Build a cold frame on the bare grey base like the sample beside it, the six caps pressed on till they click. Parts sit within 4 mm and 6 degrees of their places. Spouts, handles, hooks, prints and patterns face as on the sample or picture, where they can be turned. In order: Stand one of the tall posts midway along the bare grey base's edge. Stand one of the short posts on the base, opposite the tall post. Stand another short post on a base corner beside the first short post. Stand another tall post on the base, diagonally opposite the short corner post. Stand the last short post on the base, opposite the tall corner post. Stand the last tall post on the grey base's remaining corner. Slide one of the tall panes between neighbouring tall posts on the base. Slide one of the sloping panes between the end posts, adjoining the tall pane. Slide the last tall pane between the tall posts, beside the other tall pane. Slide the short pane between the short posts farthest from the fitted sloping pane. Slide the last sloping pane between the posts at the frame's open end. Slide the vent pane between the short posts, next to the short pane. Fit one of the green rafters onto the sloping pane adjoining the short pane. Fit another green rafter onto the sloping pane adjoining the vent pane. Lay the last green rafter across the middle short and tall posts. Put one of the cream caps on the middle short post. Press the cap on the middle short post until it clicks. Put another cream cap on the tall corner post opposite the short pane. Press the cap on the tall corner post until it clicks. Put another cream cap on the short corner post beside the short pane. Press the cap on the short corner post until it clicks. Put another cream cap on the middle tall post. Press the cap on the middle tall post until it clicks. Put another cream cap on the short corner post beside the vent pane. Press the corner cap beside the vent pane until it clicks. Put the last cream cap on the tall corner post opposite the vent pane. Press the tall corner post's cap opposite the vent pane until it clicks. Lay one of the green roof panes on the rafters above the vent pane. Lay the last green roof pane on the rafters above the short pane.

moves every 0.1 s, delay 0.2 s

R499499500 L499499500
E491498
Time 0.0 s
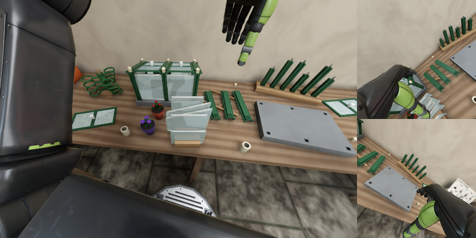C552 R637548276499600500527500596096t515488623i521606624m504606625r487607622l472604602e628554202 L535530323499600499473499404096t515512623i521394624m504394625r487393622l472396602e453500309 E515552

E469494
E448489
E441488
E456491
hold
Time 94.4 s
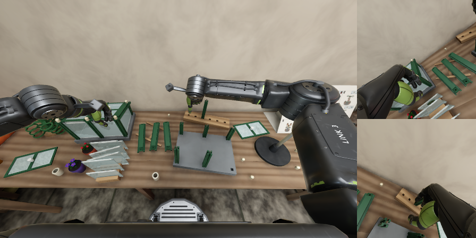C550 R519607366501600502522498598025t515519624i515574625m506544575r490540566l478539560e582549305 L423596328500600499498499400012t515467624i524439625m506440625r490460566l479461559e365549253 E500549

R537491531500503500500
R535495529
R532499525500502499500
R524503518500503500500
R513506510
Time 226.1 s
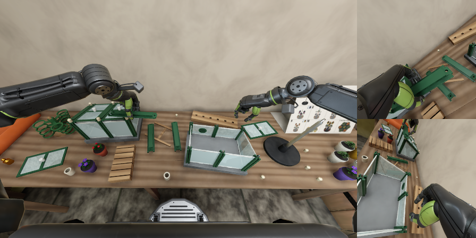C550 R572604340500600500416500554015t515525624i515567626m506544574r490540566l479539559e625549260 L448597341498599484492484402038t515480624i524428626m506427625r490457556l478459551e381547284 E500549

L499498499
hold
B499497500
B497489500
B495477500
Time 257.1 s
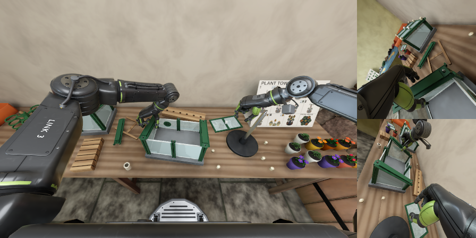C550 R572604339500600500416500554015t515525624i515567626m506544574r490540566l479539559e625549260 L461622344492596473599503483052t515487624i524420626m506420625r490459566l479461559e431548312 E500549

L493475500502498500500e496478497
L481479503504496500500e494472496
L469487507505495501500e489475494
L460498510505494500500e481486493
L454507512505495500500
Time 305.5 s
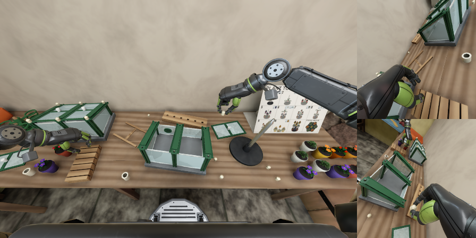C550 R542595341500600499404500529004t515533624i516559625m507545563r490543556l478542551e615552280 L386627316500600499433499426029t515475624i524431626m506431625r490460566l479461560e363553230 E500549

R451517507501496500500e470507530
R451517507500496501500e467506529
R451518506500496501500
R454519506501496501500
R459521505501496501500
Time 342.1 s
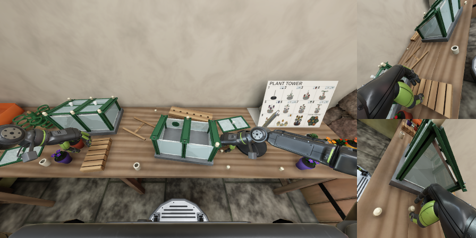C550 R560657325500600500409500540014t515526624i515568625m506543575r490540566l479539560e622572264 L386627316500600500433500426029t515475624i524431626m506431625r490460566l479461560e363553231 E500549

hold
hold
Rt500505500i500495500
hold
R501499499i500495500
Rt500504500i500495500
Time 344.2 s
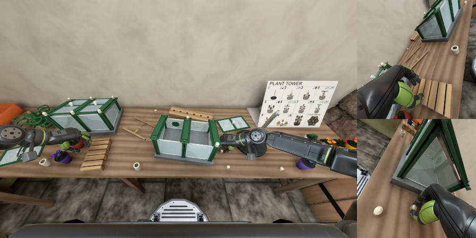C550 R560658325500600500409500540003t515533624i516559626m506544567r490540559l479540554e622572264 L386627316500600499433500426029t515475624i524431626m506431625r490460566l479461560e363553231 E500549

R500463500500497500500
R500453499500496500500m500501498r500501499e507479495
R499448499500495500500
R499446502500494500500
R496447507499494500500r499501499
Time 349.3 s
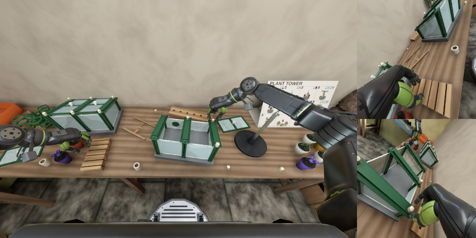C550 R546620355499600501401499514012t515528624i515566626m507544574r490540566l478539560e606565288 L386627316500600500433500426029t515475624i524431626m506431625r490460566l479461560e363553230 E500549

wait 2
Rt500505500i500494500
hold
Ri501494500
Rt500504500i501493500
Rt500504500
Rt500504500
Rt500501500i500498499
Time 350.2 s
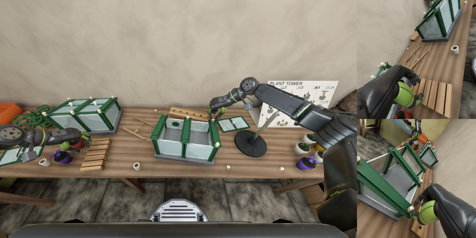C550 R546620355499600501401499514002t515534624i516558626m507544574r490540566l478539560e606565288 L386627316500600500433500426029t515475624i524431626m506431625r490460566l479461560e363553230 E500549

Rt501504499i501495498r500500499l501500499
Rt500502500i500501500r500499500l501500500
Rr500500501
Ri499503501r500500501
R500501500499500500500
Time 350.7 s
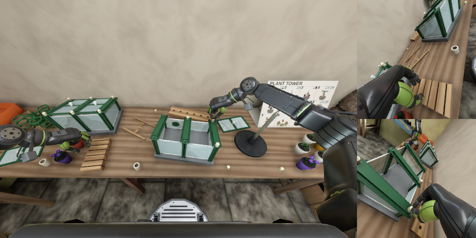C550 R546620355499600501401499514000t515538624i516555625m507544574r490540566l479539559e606565288 L386627316500600500433500426029t515475624i524431626m506431625r490460566l479461560e363553230 E500549

R500502500
R501503499
R501504499
R502506498
R502508498
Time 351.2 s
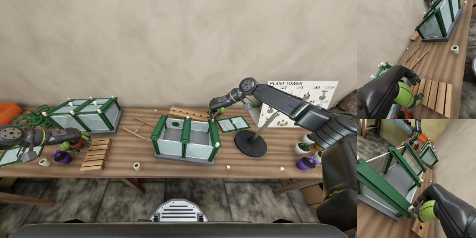C550 R546621355499600500401499515000t515538624i516556626m507544574r490540566l479539560e606566289 L386627316500600500433500426029t515475624i524431626m506431625r490460566l479461560e363553230 E500549

R502511498i500499500
R503514497
R504517497
R504520497e499502501
R504522496i500498499e499503501
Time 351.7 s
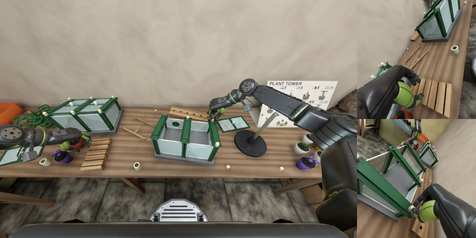C549 R546622356498600501401498515000t514538624i516557626m507544574r490540566l479539560e606567289 L386627317500600500433500426029t515475624i524431626m506431625r490460566l479461560e363553231 E500549

R504522496t501500501e499507499
R504522496498499498500t502500501e498509500
R504522497
Rt502505499i501493498m500500499r500500499l500500499
Rt502506498i501492498m500500497r500500497l500500497
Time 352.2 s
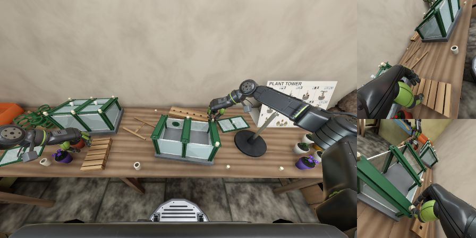C549 R546622356498600502401498514000t514537624i516558626m507544574r490540566l479539560e606566290 L386627317500600500433500426029t515475624i524431626m506431625r490460566l479461560e363553232 E500549

R504520496
R503517497m500500497r500500497
R502514497m500500497r500500497l500501498
R502511497
R502507497r500501498
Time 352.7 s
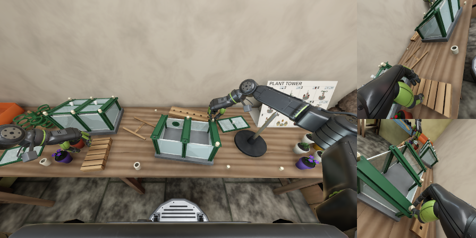C549 R546622356499600501401498514000t514537624i516556625m507544570r490540563l479540556e606566289 L386627317500600500433500426029t515475624i524431626m506431625r490460566l479461560e363553231 E500549

R501503497
R500499497
R500496498
R501495499m500500499l500500499
R501496498t501506498r500501499
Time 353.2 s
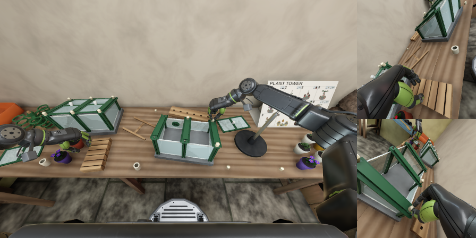C550 R546621355500600500401500514000t514538624i516554625m507544569r490541561l479540555e606565288 L386627316500600499433500426029t515475624i524431626m506431625r490460566l479461560e363553230 E500549

Ri501496499m500500498
R501499499t501505498i501495498r500501498l500500499
Rt500497501i499503501m500500503r500499503l500499503
Rm499500506
Rm500500504
Rm500500502r500500502l500500502
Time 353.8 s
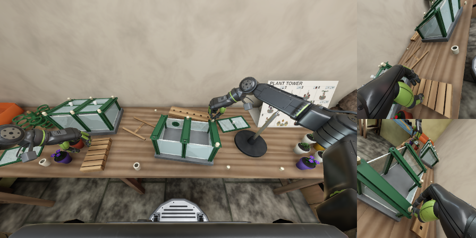C550 R546620355500600500401500514000t515540623i516553625m507544569r490541561l478540556e606565288 L386627316500600500433500426029t515475624i524431626m506431625r490460566l479461560e363553230 E500549

Rm500500502r500500502
Rl501500502
Rm500500502r500500502
hold
R501496499t500488501i499512500
R501491498500501500500
R503483493500502500500t500490500
R506476484500503500500
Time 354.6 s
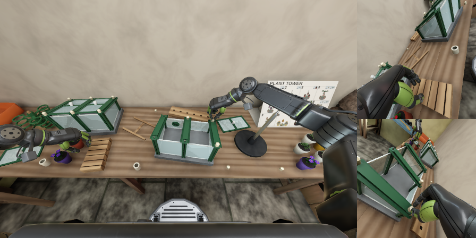C550 R546619355500600500401500514004t515533625i516560626m507544574r490541566l479539559e606564288 L386627316500600499433500426029t515475624i524431626m506431625r490460566l479461560e363553230 E500549

R510477472500503500500e522486479
R515483461500504500500i500501500
R517492454500505500500
R517498452500504500500
R517502453500503500500
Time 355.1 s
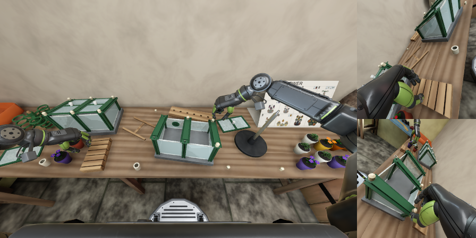C550 R551609341500600500402500521014t515526624i515567626m507544574r490541566l479539559e619558274 L386627316500600500433500426029t515475624i524431626m506431625r490460566l479461560e363553230 E500549

R517504454500504500500
R516509454499504500500
R515515456499504500500
R514525462500505500500
R511534470500505500500
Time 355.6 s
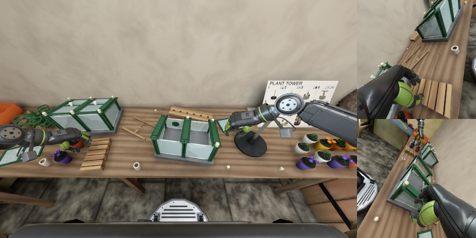C550 R559613315500600500404500528014t515526624i515568626m507544574r490541566l479539559e629556249 L386627316500600500433500426029t515475624i524431626m506431625r490460566l479461560e363553231 E500549

R508542479499504500500
R505546489499504500500
R502546496500504500500
R501543499501503500500
R501534499500502500500
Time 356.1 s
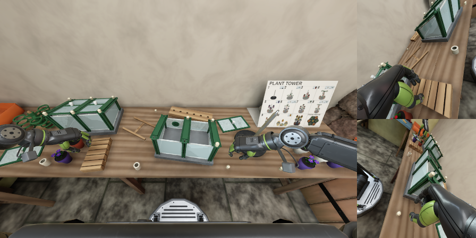C549 R563634303500600500407500537014t515526624i515568626m507544574r490541566l479539559e630558243 L386627316500600500433500426029t515475624i524431626m506431625r490460566l479461560e363553231 E500549

R500522499500502500500e498505509
R500511500
hold
hold
hold
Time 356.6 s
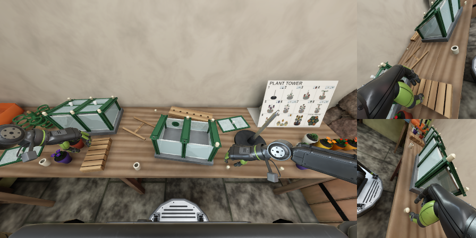C550 R563648303500600500408500540014t515526624i515568626m507544574r490541566l479539559e629561247 L386627316500600500433500426029t515475624i524431626m506431625r490460566l479461560e363553231 E500549

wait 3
R501503499
R500508499
R500513499
R500516499
R500515499
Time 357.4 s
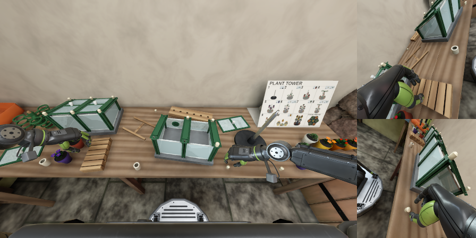C550 R563650303500600500408500540014t515526624i515568626m507544574r490541566l479539559e629563248 L386627316500600500433500426029t515475624i524431626m506431625r490460566l479461560e363553231 E500549

R501512499
R501509500500501500500
R500507499
R500504499
hold
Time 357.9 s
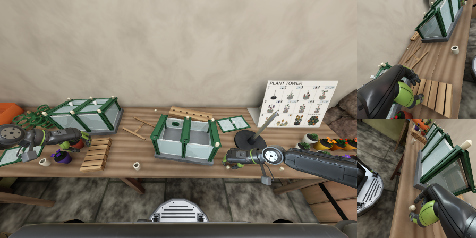C550 R563657303500600500408500540014t515526624i515568626m507544574r490541566l479539559e628565250 L386627316500600500433500426029t515475624i524431626m506431625r490460566l479461560e363553231 E500549

hold
Rt500505500i500494500
hold
Ri500494500
Rt500504500i500494500
Rt500504500i501494500
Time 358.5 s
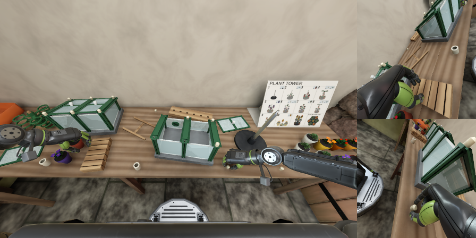C550 R563658303500600500408500540008t515530624i515563626m507544574r490541566l479539559e628566250 L386627316500600500433500426029t515475624i524431626m506431625r490460566l479461560e363553231 E500549

Rt500504500i501493500
Rt500503499i501495498
Rt501508497i501492496m500500498r500500498l500500498
Rt501512496i502489495m500500497r500500497
Rm500500497l501500497
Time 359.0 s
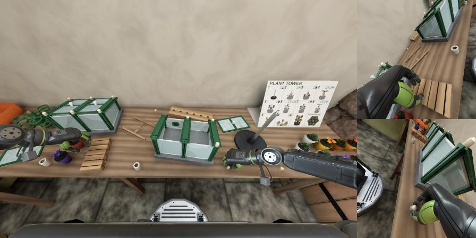C550 R563658303500600500408500540005t515531625i516558626m507544574r490541566l479539559e628566250 L386627316500600500433500426029t515475624i524431626m506431625r490460566l479461560e363553231 E500549

Rm500500497r500500497
Rm500500497r500500497l501500498
Rm500500497l500500498
R500498500m500500497r500500497l500500498
R500494500
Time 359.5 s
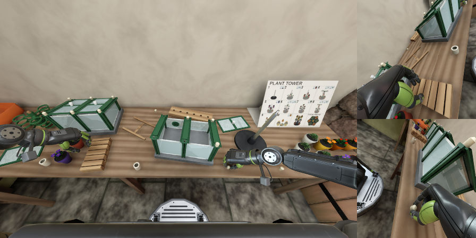C550 R563658303500600500408500540004t515532624i516558625m507544569r490540561l479539556e628566250 L386627316500600500433500426029t515475624i524431626m506431625r490460566l479461560e363553231 E500549

R501488500m500500497r500501497l500501498
R501478499500499500500
R500469499500498500500
R500459499500497500500m500500497r499501498l500501498
R500453499500496500500
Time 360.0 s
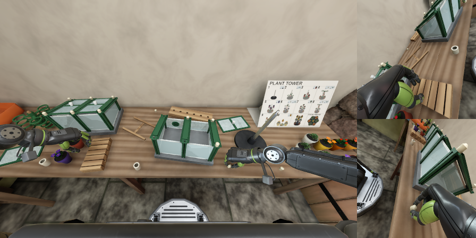C550 R563651303500600500408500539004t515532624i516558625m507544566r491541558l479540553e629562247 L386627316500600500433500426029t515475624i524431626m506431625r490460566l479461560e363553231 E500549

R500450499500496500500
R500450499500497500500
R498450499499497500500
R495451500499496500500
R488453502500496500500
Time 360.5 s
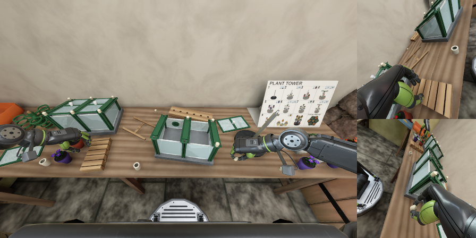C550 R563625303500600501406500534004t515532624i516558625m507544563r490542556l478541551e631555239 L386627316500600500433500426029t515475624i524431626m506431625r490460566l479461560e363553231 E500549

R479458504500496500500
R468466507499496501500e496499532
R460475509499496501500t502511497m500501500r500501500
R456485510500496500500
R453493510500496500500
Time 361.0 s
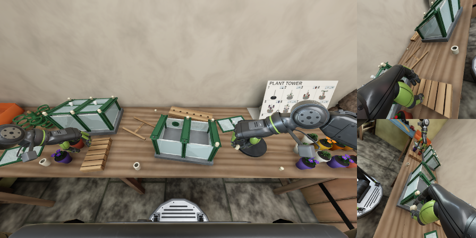C549 R551603306500600500404500527004t515532624i516558625m507544563r490542556l478541551e629554252 L386627316500600500433500426029t515475624i524431626m506431625r490460566l479461560e363553231 E500549

R452496510500497500500
R451498510500497501500e472500550
R452499509501497501500
R453499509501497501500
R457502508500497501500
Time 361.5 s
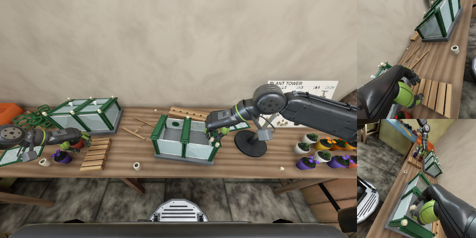C550 R525599311501600500402501520004t516532624i516558625m507545563r490543556l478541551e616555279 L386627316500600499433499426029t515475624i524431626m506431625r490460566l479461560e363553230 E500549

R463507506500497501500
R477509504501498501500
R490508501501498500500
R497505499
hold
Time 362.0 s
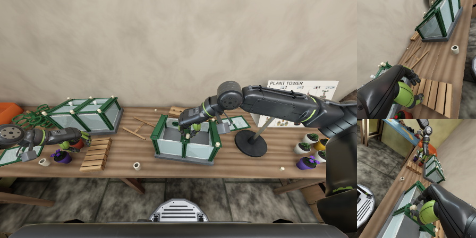C550 R506602315501600500401501515004t516532624i516558625m507545563r490543556l478541551e603557293 L386627316500600499433500426029t515475624i524431626m506431625r490460566l479461560e363553230 E500549

hold
hold
hold
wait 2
R501502500
R500506500501500500500
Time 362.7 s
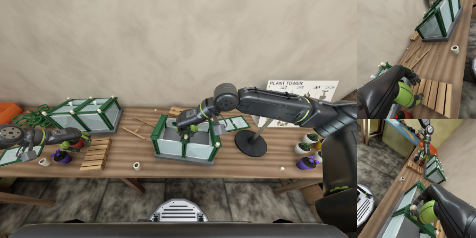C550 R505604315501600500401501514004t516532624i516558625m507545563r490543556l478541551e602557293 L386627316500600499433500426029t515475624i524431626m506431625r490460566l479461560e363553230 E500549

R500508500502500500500
R500508499
R500508499501500499500
R500508499
R501506499
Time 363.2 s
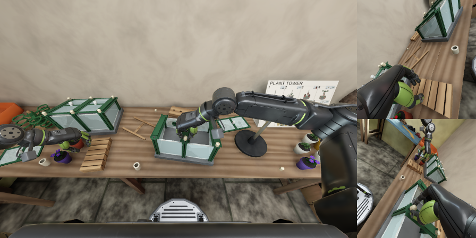C550 R505608316501600502401501514004t516532624i516558625m507545563r490543556l478541551e602560293 L386627316500600500433500426029t515475624i524431626m506431625r490460566l479461560e363553230 E500549

R501504499
R501502499
hold
hold
R501499499
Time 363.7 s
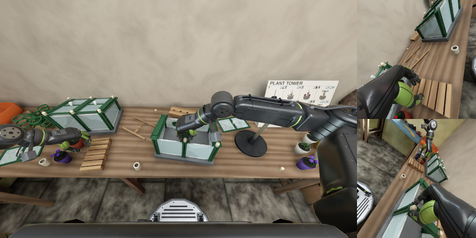C550 R505610316502600503401501514004t516532624i516558625m507545563r490543556l478541551e602561293 L386627316500600500433500426029t515475624i524431626m506431625r490460566l479461560e363553230 E500549

Rt501509498i501492498
Rt500503499i500497499
Rt500499500i500501500
Rt500496500i500503500
Rt500495500i500504500
hold
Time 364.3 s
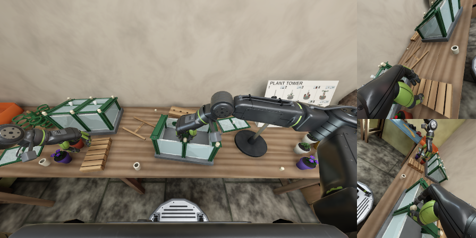C550 R505610316502600503401501514007t516531624i516560626m507545563r490543556l478541551e602561293 L386627316500600500433500426029t515475624i524431626m506431625r490460566l479461560e363553230 E500549

Rt500499500i500503500m500500502r500498502l500499502
Ri500503500m500499506r500499504l500498505
Ri499502500m500499504l500499504
Rm499499507r500499506
Rt499500500m499501504r500499505l501500502
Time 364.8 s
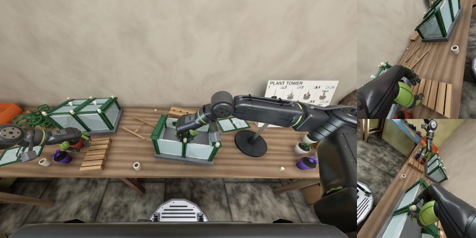C550 R505610316502600503401501514012t516528624i516565626m507544567r490541560l478540555e602561293 L386627316500600500433500426029t515475624i524431626m506431625r490460566l479461560e363553230 E500549

R501496499r500499505
R501492499m500500502r500500502l500500502
R501491499m500500502r500500502l500500502e500492501
R501492499r500500501
R501494499m500500502
